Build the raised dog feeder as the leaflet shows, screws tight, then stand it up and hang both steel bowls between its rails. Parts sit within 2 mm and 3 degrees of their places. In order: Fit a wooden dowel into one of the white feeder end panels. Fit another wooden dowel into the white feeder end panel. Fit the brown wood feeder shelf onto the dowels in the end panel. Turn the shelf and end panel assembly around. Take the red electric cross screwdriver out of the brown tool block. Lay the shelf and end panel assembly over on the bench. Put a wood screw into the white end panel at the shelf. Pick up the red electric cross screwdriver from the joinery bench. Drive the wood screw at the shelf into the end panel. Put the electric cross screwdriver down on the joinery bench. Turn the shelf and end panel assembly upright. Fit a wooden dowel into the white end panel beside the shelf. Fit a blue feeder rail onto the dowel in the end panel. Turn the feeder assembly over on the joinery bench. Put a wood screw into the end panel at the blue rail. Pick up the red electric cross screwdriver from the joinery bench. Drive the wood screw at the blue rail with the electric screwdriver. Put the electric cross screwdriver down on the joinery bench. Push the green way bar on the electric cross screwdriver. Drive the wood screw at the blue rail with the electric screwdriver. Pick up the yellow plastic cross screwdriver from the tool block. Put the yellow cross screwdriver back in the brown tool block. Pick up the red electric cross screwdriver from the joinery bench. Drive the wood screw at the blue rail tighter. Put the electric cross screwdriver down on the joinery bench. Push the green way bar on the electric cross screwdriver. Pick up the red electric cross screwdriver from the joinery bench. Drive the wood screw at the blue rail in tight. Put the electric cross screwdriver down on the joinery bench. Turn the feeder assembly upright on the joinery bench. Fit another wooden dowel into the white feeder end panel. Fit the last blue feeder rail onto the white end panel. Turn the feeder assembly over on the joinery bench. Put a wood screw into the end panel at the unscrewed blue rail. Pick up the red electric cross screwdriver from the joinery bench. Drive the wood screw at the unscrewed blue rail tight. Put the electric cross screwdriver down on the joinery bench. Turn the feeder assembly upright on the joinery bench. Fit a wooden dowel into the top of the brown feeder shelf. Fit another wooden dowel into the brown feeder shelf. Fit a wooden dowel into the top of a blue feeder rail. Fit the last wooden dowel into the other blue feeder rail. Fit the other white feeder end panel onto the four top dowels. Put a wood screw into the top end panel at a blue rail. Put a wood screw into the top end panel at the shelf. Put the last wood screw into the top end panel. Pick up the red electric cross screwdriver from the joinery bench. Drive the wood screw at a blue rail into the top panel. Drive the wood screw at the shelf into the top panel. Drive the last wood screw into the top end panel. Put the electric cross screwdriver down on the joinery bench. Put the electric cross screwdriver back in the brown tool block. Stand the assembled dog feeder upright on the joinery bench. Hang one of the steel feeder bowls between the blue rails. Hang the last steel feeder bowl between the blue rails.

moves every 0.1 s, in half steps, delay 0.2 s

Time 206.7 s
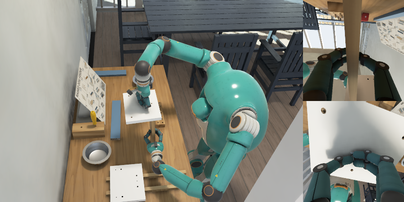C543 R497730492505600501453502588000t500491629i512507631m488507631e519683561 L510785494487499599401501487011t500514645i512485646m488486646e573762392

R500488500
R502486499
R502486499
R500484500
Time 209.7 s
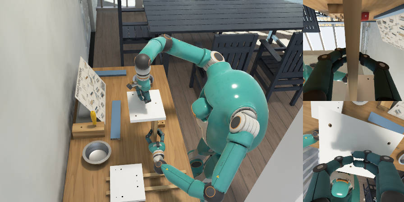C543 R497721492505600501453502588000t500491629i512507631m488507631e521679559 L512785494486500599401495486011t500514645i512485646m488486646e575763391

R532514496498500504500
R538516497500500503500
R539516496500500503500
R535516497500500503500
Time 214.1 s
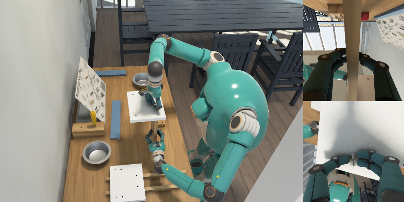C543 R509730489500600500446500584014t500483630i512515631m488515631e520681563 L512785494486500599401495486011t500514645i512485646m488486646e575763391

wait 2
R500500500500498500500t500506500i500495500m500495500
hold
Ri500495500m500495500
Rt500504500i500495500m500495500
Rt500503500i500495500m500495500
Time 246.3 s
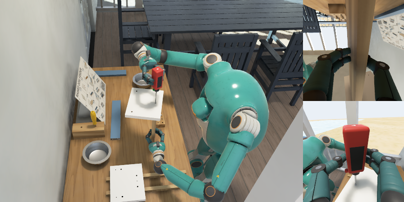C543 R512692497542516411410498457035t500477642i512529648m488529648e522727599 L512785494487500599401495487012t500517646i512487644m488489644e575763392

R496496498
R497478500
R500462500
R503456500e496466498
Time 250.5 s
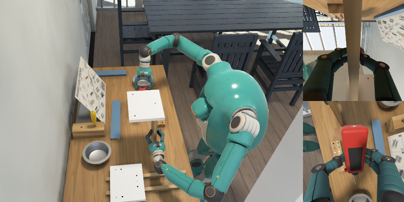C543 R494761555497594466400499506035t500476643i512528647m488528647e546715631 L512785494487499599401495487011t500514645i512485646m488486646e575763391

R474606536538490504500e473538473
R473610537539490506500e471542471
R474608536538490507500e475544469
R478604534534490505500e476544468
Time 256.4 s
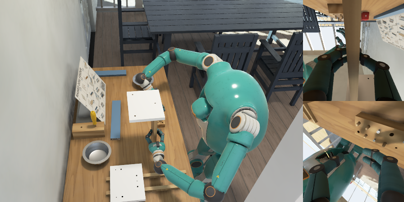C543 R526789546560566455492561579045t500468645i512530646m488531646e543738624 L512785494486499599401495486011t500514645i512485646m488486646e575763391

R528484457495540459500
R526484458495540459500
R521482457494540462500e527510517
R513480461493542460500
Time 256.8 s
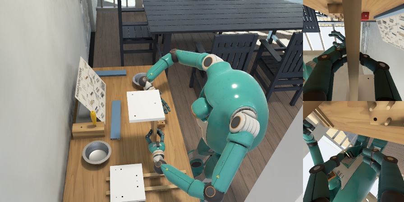C543 R532785535560543433539558572045t500468645i512530646m488531646e549744627 L512785494487499599401495486011t500514645i512485646m488486646e575763391

R491472467493540460500
R465462473492538459500
R445454476492540459500
R436452477492540459500
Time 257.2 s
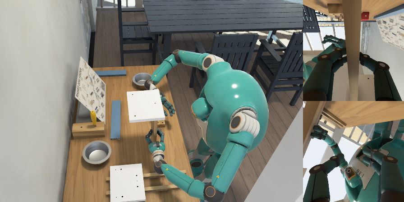C543 R533780527549526417569546555045t500468645i512530646m488531646e553745630 L512785494486499599401495486011t500514645i512485646m488486646e575763391

R436450480492538459500
R439452481492536459500
R447458482492532466500
R458466486493526473500
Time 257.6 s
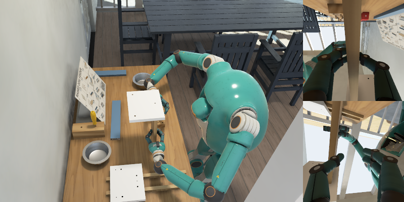C543 R520769522528509404593522529045t500468645i512530646m488531646e554746630 L512785494486499599401495486011t500514645i512485646m488486646e575763391

R471476491496518481500
R484486495497512490500
R492494496499506496500
R496498498
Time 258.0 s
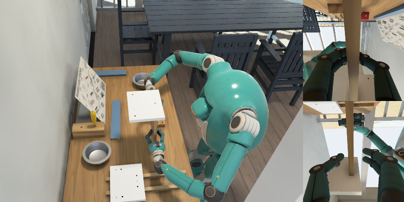C543 R510762519510500401599502510045t500468645i512530646m488531646e555746630 L512785494486499599401495486011t500514645i512485646m488486646e575763391

hold
hold
hold
hold
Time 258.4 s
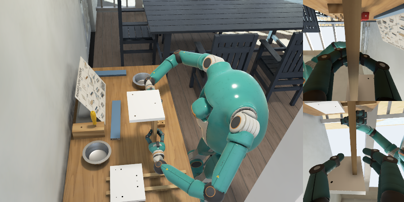C543 R509761518508500400600500508045t500468645i512530646m488531646e555746630 L512785494487499599401495486011t500514645i512485646m488486646e575763391

hold
R502500493500498500500
R503502483500496500500
R502502466499494498500
R503504453499494498500
R505502442
R506500441500498500500
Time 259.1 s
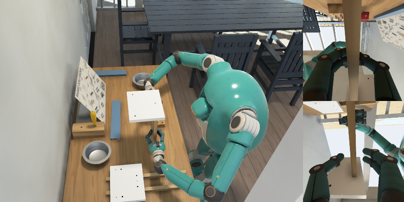C543 R509761515511499401599499511045t500468645i512530646m488531646e552748628 L512785494486499599401495486011t500514645i512485646m488486646e575763391

R507500445
R507498455
R506500471
R503500483
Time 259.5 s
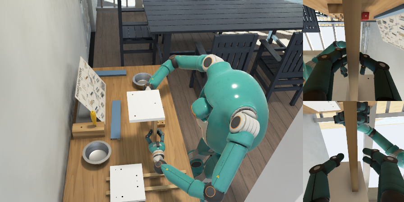C543 R510761502513499401599499513045t500468645i512530646m488531646e546751621 L512785494487499599401495486011t500514645i512485646m488486646e575763391

hold
hold
hold
Rt500505500i500496500m500496500
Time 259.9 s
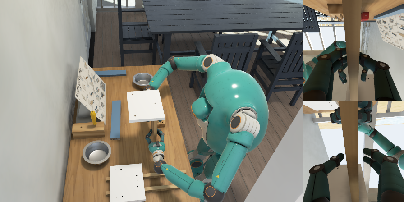C543 R511761498513499401599499513045t500468645i512530646m488531646e544752618 L512785494487499599401495486011t500514645i512485646m488486646e575763391

hold
Rt500505500i500496500m500496500
Rt500505500i500496500m500496500
Rt500505500i500496500m500496500
Rt500505500i500496500m500496500
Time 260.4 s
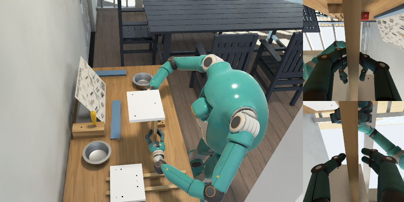C543 R511761498513499401599499513037t500473645i512527646m488527646e544752618 L512785494486499599401495486011t500514645i512485646m488486646e575763391

Rt500505500i500496500m500496500
Rt500505500i500496500m500496500
Rt500505500i500496500m500496500
Rt500505500i500496500m500496500
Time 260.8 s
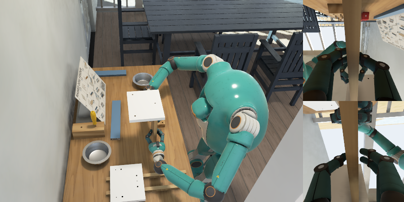C543 R511761498513499401599499513027t500479645i512522646m488523646e544752618 L512785494487499599401495486011t500514645i512485646m488486646e575763391

Rt500505500i500496500m500496500
Rt500499500i500496501m500496501
Ri500496501m500496501
Ri500501500m500495500
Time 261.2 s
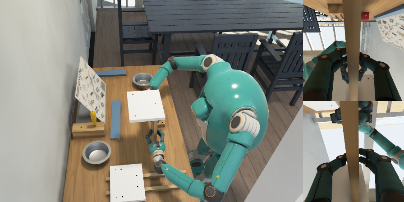C543 R511761498513499401599499513017t500484646i512518646m488518646e544752618 L512785494487499599401495487011t500514645i512485646m488486646e575763391

Rm500494500
Rt500501499i500498499m500499499
Rt500516494i500487496m500489496
Rt500529485i500476490m500479489
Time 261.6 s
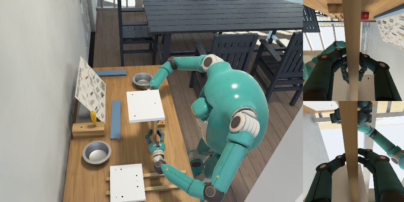C543 R511761498513499401599499513017t500481646i512517647m488514647e544752618 L512785494486499599401495486011t500514645i512485646m488486646e575763391

Rt500537477i500471485m500470484
hold
hold
Rt500534478i500471485
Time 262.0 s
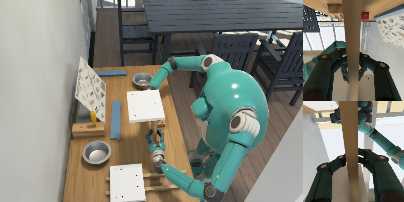C543 R511761498513499401599499513011t500485644i512513646m488513646e544752618 L512785494487499599401495486011t500514645i512485646m488486646e575763391

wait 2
R500492500 L500492500t500465478m500527486
R498482501 L500482500500500500500
R494468499500500493500 L500468500501500494500
R489460498501500484500 L503458500502500486500
R478452497505500469500 L506450501505500469500
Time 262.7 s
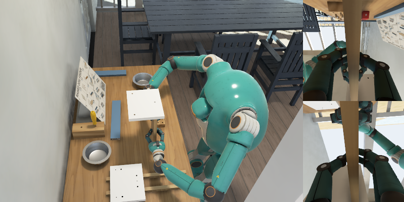C543 R511759498513499401599498513011t500485644i512513646m488513646e544751619 L512783494487500599401496487011t500514645i512485646m488486646e575762391

R465450496505500456500 L503444500505500456500
R454450494507500448500e463444487 L498436501508500450500
R451454494507500445500 L496436501507500448500
R452462496507502445500 L494440499507500448500
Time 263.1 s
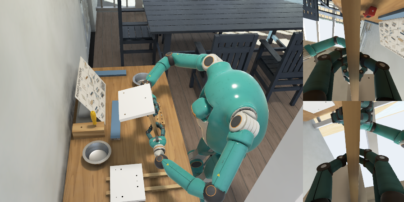C543 R505749497513499401595472513011t500485644i512513646m488513646e539743618 L512772494486500599403522487011t500514645i512485646m488487646e572755387

R452474496507502445500 L494448499508500447500
R454486494507500448500 L490458500507500448500
R451494494507500448500 L487462499507500448500
R452498496508502447500 L483464497507500448500
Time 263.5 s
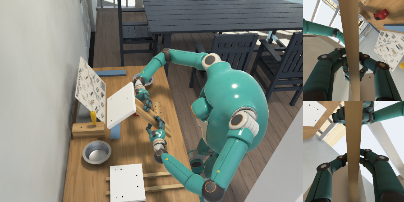C543 R494743496513499401575435510011t500485644i512514646m488512646e532734614 L510760494486500599421560489011t500514645i512485646m488487646e569744384

R454500494508502447500 L482462499507500448500
R459504495507502448500 L483464500508500450500
R462510496507502448500 L484468499508500450500
R460516497508502447500 L480470497507502448500
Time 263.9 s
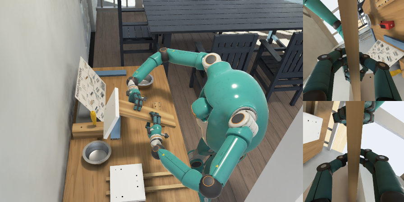C543 R485743495513499401543410506011t500485644i512514646m488512646e527729608 L506752494485501599452588492011t500515645i512485646m488488646e564734383

R460516497507500448500t500534479i500470484 L476470498507502448500t500464477m500524487
R465520496507502448500 L477472499507500448500
R472522499508502447500 L479474498507500448500
R477526499508502447500 L480478500508502450500
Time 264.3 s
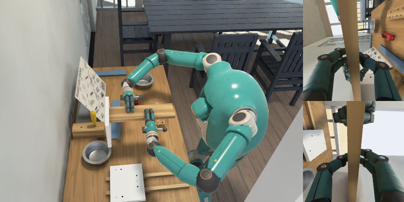C543 R477746494514499401503400501011t500485644i512514646m488512646e523727602 L500746493485501599492600498011t500515645i512485646m488488646e560725384

R480530500507502448500 L480482500508502450500
R483534500508502447500 L478484501508502450500
R487534502508502447500 L477484499508502450500
R494536502508502447500 L480486500508502447500e480468520
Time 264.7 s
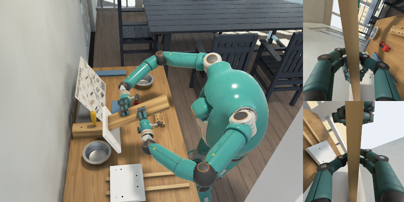C543 R474752493514499401462408496011t500485644i512514646m488512646e521728597 L494743492485502599533594503011t500515645i512485646m488488646e556719387

R502540503508502447500 L484490502508502447500
R508542504510502446500 L484494502508502447500
R511550505510502446500 L483504500508502447500
R515556504510502446500e498512494 L483512500509502448500
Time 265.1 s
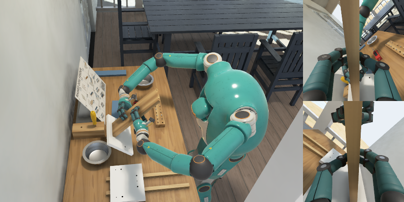C543 R473758493513499401428431491011t500485644i512513646m488512646e520729593 L489742491485502599568573508011t500514645i512485646m488487646e552713390

R522562506510502446500e499514496 L484520502509502448500
R529566506509500444500 L488530501509502448500
R533572508508500447500 L488538501508502450500
R532576506508500454500 L491546502507500455500
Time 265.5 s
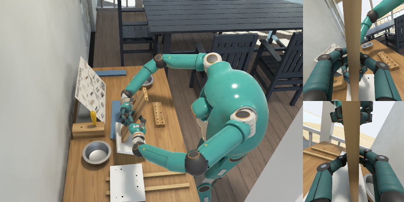C543 R477768494512499401407466489011t500485644i512513646m488513646e520731593 L485748491487502599591539511011t500514645i512485646m488487646e548712395

R528570504506500464500 L493544500507500465500
R522560503505500476500 L496538501505500479500
R515552504 L497528500501500492500i500531484m500526487
R510542503502498496500 L500518500
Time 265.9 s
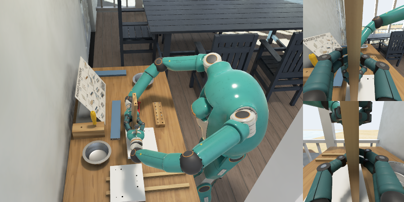C543 R482781494512499401401497488011t500485644i512513646m488513646e521737592 L483759491487502599599509512011t500514645i512485646m488487646e545717399

R508536501 L500514500
R507528502 L498506501
R508524501503500500500 L498502501
Rt500533480i500470483m500471484 L500498500
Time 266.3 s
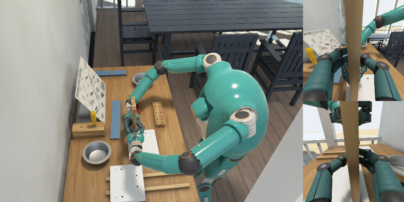C543 R482786494512499401401500488011t500485644i512513646m488513646e522741589 L483765491487502599599507512011t500514645i512485646m488487646e544722401

hold
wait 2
R508514504502498499500t500518492i500484493m500484493 L500492500502500499500t500480490i500516493m500514494
Rt500501500i500499500m500499500 Lt500499500i500501500m500501500
Rt500499500i500501500m500501500 Lt500501500i500499500m500499500
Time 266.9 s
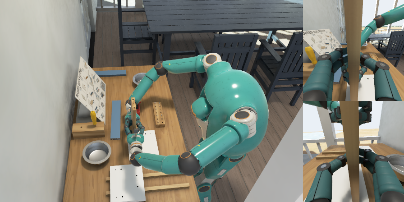C543 R482787494512499401401499488011t500485644i512513646m488513646e522742589 L483766491488502599599507512011t500514645i512485646m488487646e543722401

Rt500497500i500502500m500502500 L500498500t500502500i500497500m500497500
Rt500497499i500503499m500503499 Lt500502499i500496500m500496500
R504504499t500492500i500508499m500509499 Lt500507499i500492500m500492500
Rt500489501i500513500m500514499 Lt500512499i500490500m500489500
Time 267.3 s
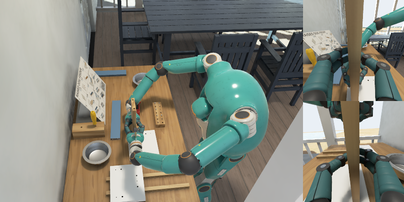C543 R483788495512500401401500488016t500483645i512516647m488516647e522742589 L483763491488501599599507512017t500518646i512484646m488485646e543722401

Ri500512500m500512500 Lt500510500m500490500
Ri500506500m500506500 Lt500505500i500495500
Ri500501500m500501500
Rm500499500
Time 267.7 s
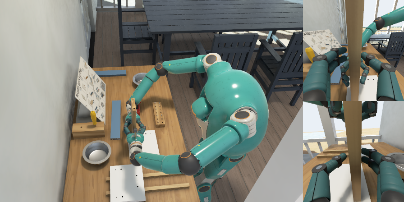C543 R483789495513500401401500487038t500473645i512527646m488528646e523743589 L483764491488501599599506512036t500528645i512475646m488475646e543722401

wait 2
L500500497
R497500510 L502500489
R496500525 L503500473
R495500544 L505498456
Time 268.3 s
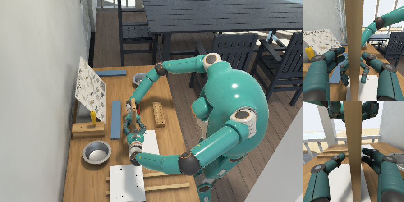C543 R483789495513500401401500487040t500471645i512528646m488529646e523743589 L483765490487502599599506512040t500529645i512473646m488472646e544722400

R494498559 L507498442
R494498556 L507498445
R495500544 L504498458
R498500524 L502498476
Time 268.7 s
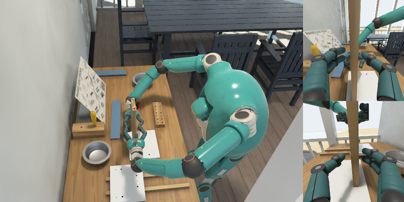C543 R482789505512500401401500488040t500471645i512528646m488529646e524742593 L484765480487502599599506513040t500529645i512473646m488472646e547721397

hold
hold
R500500500
hold
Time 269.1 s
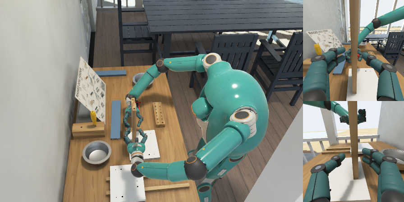C543 R481789510513500401401500487040t500471645i512528646m488529646e525741596 L485764476487502599599506512040t500529645i512473646m488472646e549720394

R505494506500498503500t500508500i500492500m500492500 L500498497
R514486519500492507500t500512500i500489500m500488500 L502494489501500502500
R527472540502486516500i500489500m500488500 L507488475504498502500e511492487
R542458564502478526500t500505498i500497499m500496499 L510482463507496502500e519490479
R554446580499472533500t500516493i500487496m500487496 L511476455509494506500e525492474
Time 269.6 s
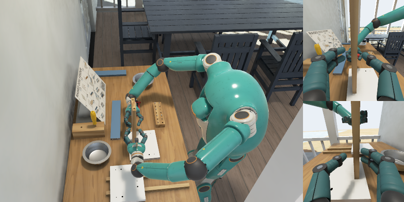C543 R483788512515500401401497485029t500477646i512523646m488523647e525740598 L485764475487501599599506512040t500529645i512473646m488472646e549720394

R558440586500468534500t500503499i500498499m500497499 L512474452509494506500
R557436585502468536500t500513496i500490497m500489497 L512474452511496505500
R554434584503468538500t500493504i500503502m500504502 L510478453510496503500
R547428577506466538500t500503500i500497500m500497500e525420541 L508484464507496502500
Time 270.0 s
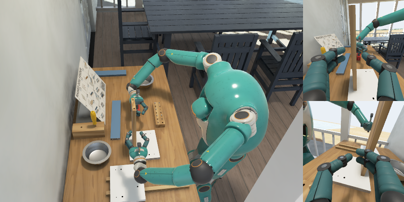C543 R494777527532506406409476467005t500490642i512513644m488512644e528728610 L487759466484495599598509517040t500529645i512473646m488472646e554718389

R534418570507466540500t500491504i500505503m500506503e526416533 L506488478505498504500
R523438558512468541500 L505494489
R519474550516468543500t500494502
R522514541518468541500m500502500
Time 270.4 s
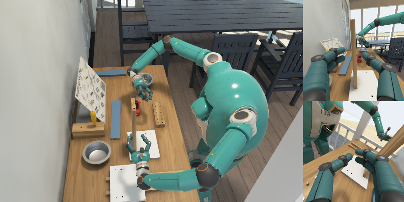C543 R504762544549522416429454447005t500489644i512512645m488511645e534711620 L489755458481489598598510520040t500529645i512473646m488472646e558718385

R525548534522468541500
R524568529524468539500
R524572529524468539500
R526570528524468542500
